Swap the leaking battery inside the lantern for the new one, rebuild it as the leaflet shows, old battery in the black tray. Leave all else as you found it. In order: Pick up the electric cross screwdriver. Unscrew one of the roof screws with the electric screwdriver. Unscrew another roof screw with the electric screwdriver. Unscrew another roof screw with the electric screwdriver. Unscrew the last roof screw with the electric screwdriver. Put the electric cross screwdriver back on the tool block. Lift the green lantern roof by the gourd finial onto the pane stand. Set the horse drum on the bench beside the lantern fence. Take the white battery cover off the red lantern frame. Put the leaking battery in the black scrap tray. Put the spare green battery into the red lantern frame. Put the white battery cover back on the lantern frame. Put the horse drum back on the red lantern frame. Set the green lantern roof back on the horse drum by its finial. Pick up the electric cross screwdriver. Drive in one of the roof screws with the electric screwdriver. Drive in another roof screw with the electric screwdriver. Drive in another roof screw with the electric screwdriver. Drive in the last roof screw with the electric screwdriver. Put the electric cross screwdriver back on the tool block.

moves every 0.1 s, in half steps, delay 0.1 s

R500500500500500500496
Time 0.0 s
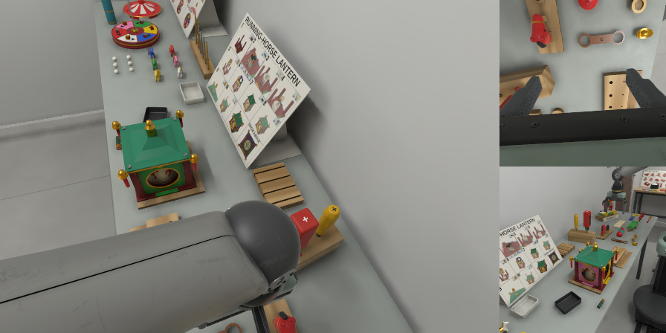C552 R506619276500600500406500465110e435527230

R504498507500508500500
R513494518500522500493
R525490536500542500500
R534486553500560500490
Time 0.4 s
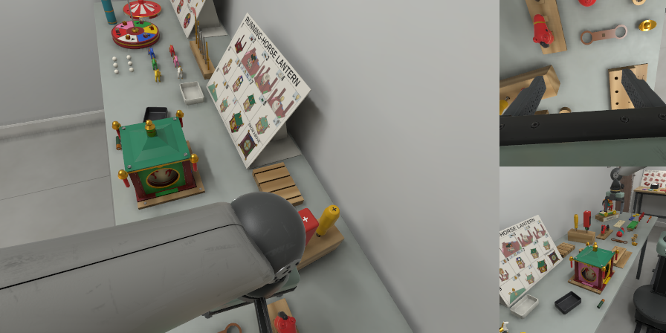C552 R508618279500600500403500476099e436527232

R541482565500572500500
R545480572500580500491
R548480572500586500500
R548480575502586499493
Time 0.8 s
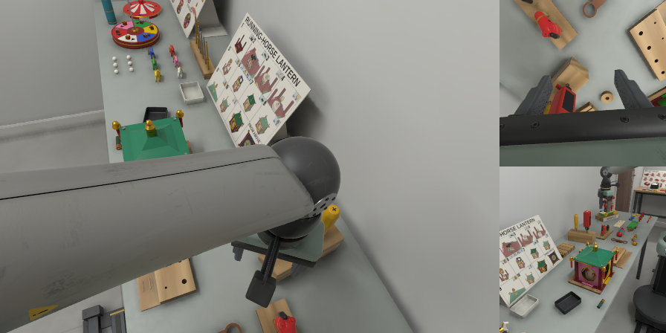C552 R517614294500600500405500532080e443532244

R547480571502582499500
R541482565500574500497
R531486549500558500500
R523492533502540499500
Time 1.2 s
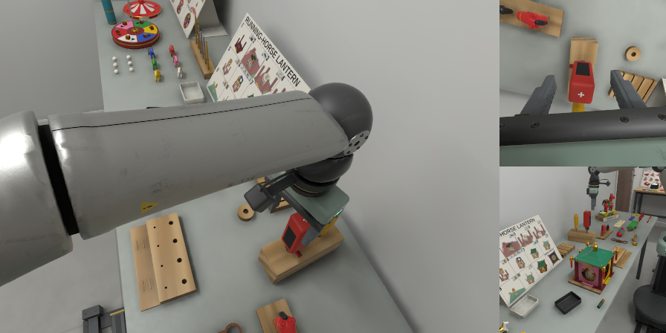C552 R527610308500600499440500580070e450541259

R513496518502522499500
R506498508
R501500502500502500500
R500500500
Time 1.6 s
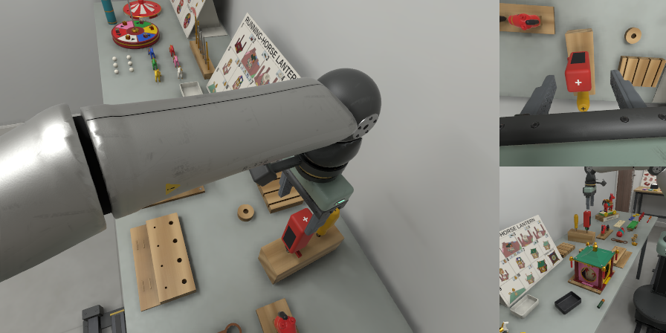C552 R529609312500600500452500588070e453545263

hold
hold
R517512501
R532528504500502500500
R529546504
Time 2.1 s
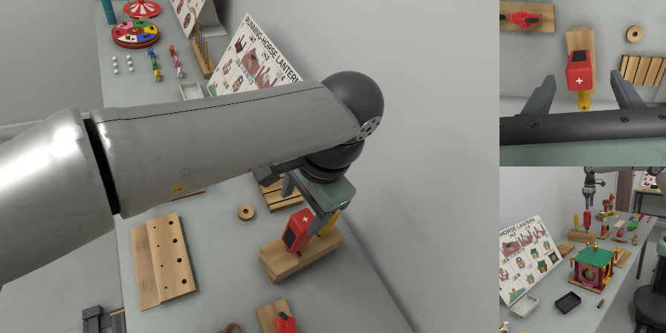C552 R531610312500600500452500588070e454546264

R517560501
R507578502
R501590502
R498574501
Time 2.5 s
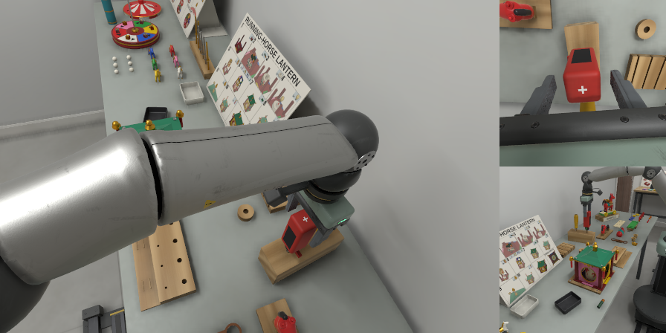C552 R535626313500600500453500588070e458550267

R500550500
R500524500
hold
hold
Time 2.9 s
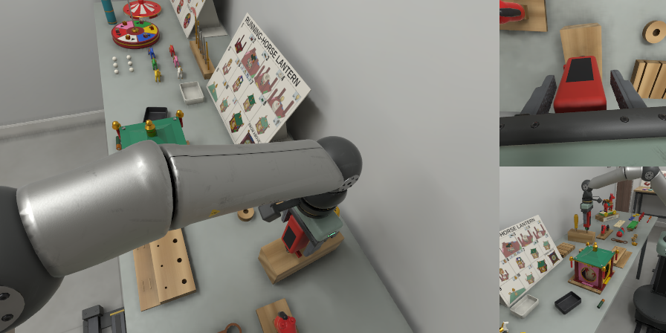C552 R535635313500600500453500588070e459552269

R500500500500500500460
R502500499500500500460
R502500499500500500460
R500500500500500500490
R500500500500500500490
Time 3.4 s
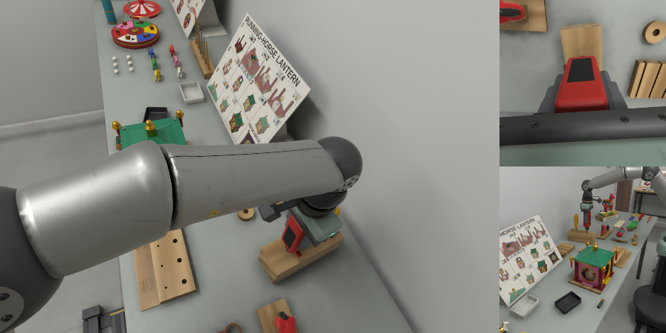C552 R535635313500600500453500588042e459552269

R500500500500500500490
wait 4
R500478500
R500454500
R500422500
R500400500
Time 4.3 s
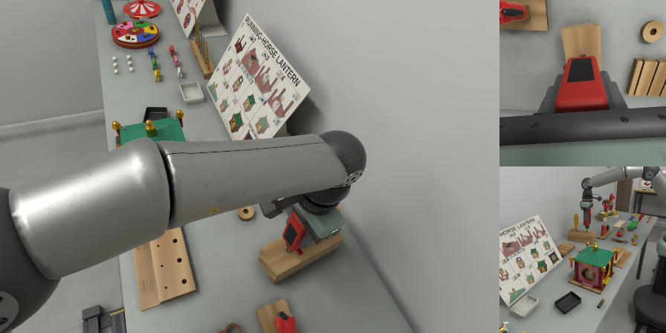C552 R535630313500600500453500588042e459551268

R496384501
R487382506
R464394520500502500500
R437414534500504500500
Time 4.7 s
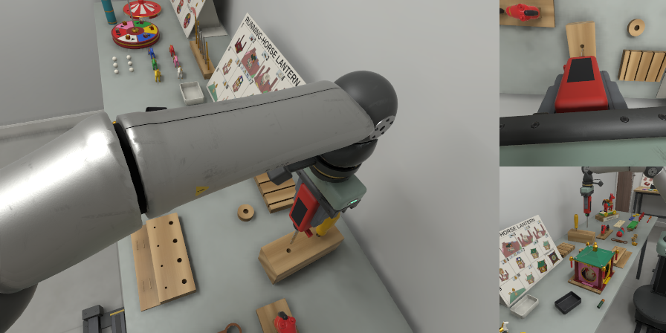C552 R533607313500600500453500588042e457548265

R412446548500506500500
R399478557500506500500
R391498560500506500500
R393504559500508500500
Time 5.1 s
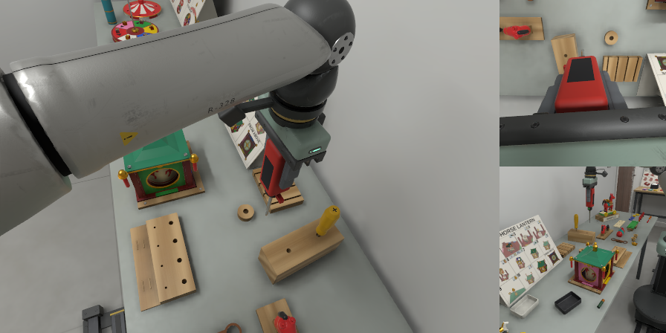C552 R516594323500600500456500590042e447543264

R393504559500508500500
R393504559501506502500
R399506554501506502500
R414506547
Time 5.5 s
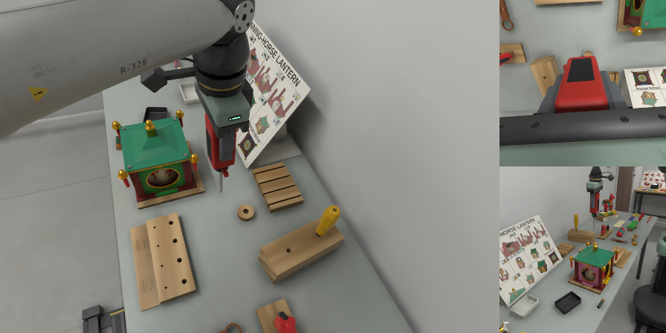C552 R492595336500600500461500592042e436541265

R436502536500504500500
R457500523
R479500510
R494498502
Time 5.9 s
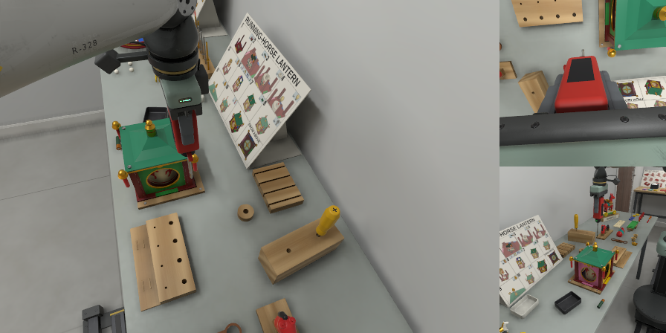C552 R477597344500600500464500593042e430541267

hold
hold
hold
B507500500
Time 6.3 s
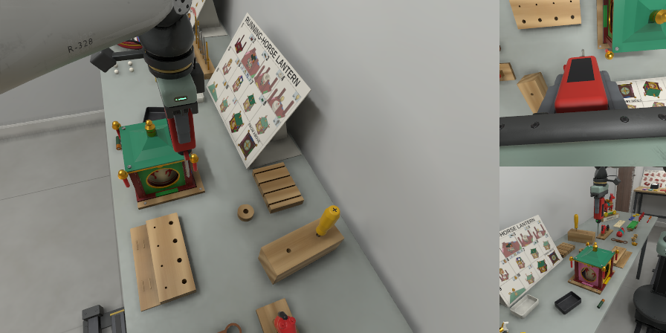C552 R476597345500600500464500593042e429541267

B518500500
B531500500
B543500500
B552500500
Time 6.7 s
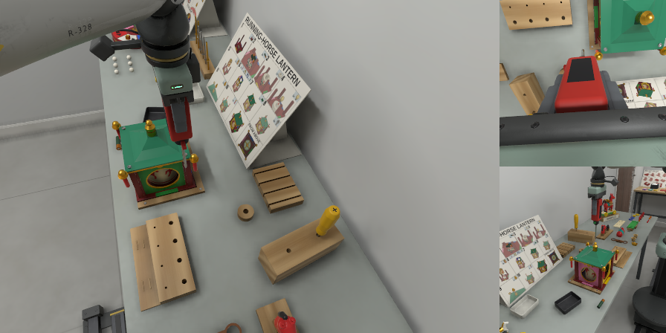C552 R473597353500600500464500593042e427541274

B558500499
B561500499
B562500500
B560500500
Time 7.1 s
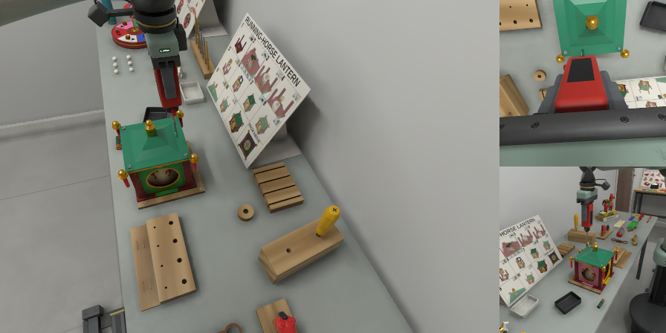C552 R464597378500600500464500593042e418541297

B556500500
B549500500
B539500500
B528500499
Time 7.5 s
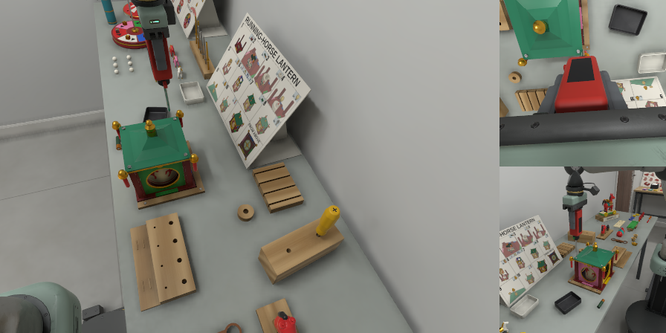C552 R456597400500600500464500593042e410541320

B515500499
hold
hold
hold
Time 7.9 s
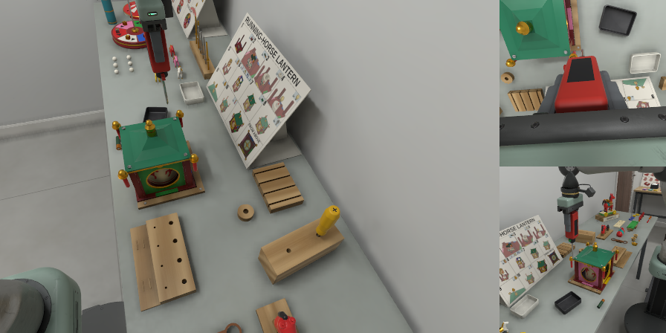C552 R454597405500600500464500593042e407541328

hold
hold
R486506496
R471518493
R456534488
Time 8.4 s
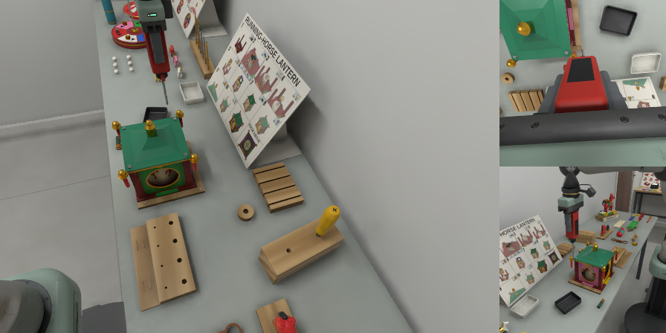C552 R453597405500600500465500593042e406540327

R449552486
R451572489
R463588490
R479588494
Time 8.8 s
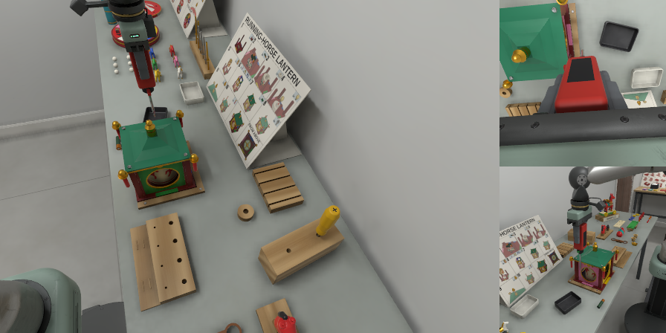C552 R443609402500600500464500593042e401537323

R493576498
R500556500
R500536500
R499516498
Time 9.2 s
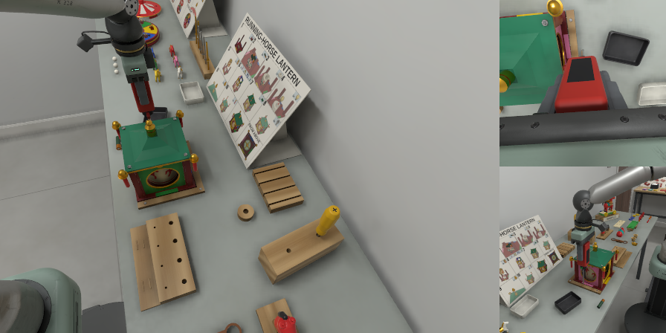C552 R440627402500600500465500593042e400539325

hold
hold
hold
hold
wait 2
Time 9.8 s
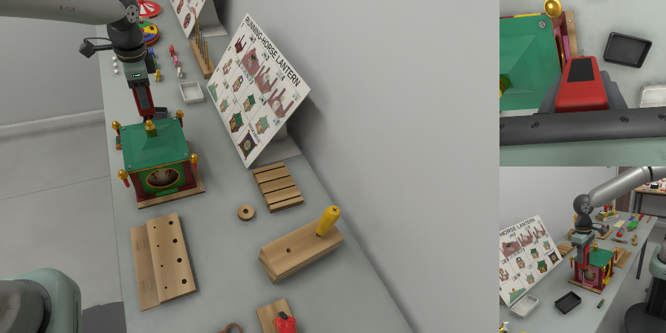C552 R440629401500600500464500593042e400539326

R502498499
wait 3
R504496492500502500500
R506496485
R507498484500502500500
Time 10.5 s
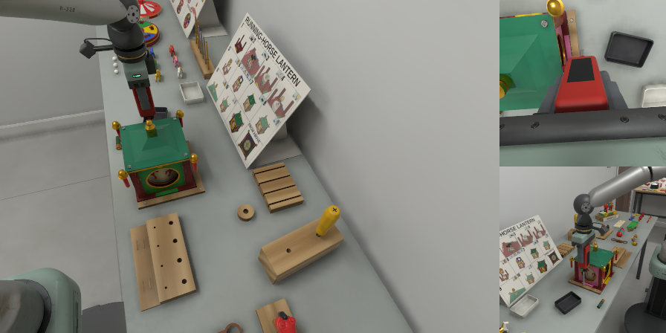C552 R441629400500600500465500594042e400539325

R506498485
R505498488
hold
hold
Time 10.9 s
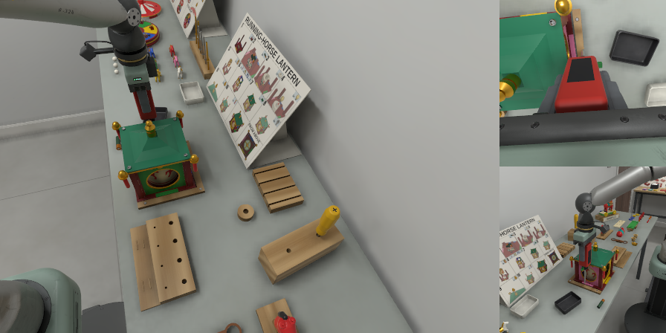C552 R442629398500600500466500594042e401538323

hold
R496492508
R493484516
R495472512
R500456503
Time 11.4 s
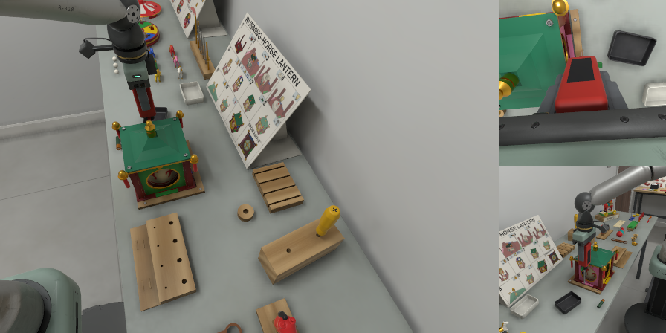C552 R441627399500600500466500594042e400538324

R502428499
R496406495
R485394482
R472396464
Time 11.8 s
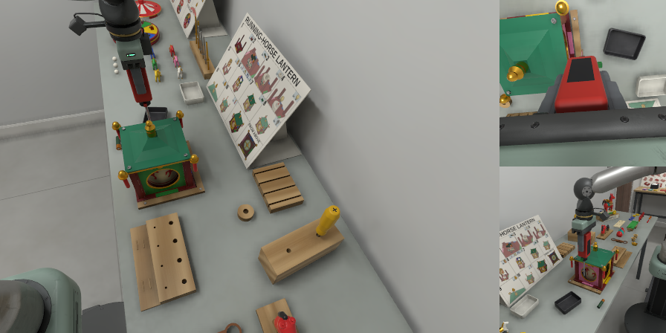C552 R441613399500600500466500594042e400536320

R459418448
R454446439
R460470447
R473484462
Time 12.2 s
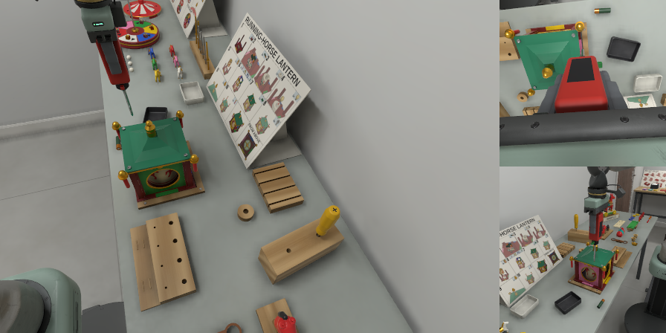C552 R433595389500600500466500594042e398529305

R486494483
hold
hold
hold
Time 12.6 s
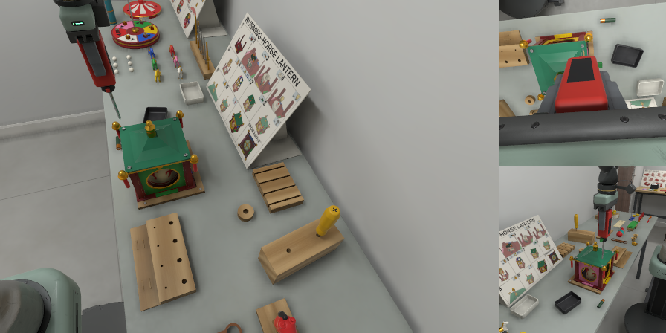C552 R429593384500600500466500594042e398528299

hold
R499512498
R500526497500498500500
R499534498
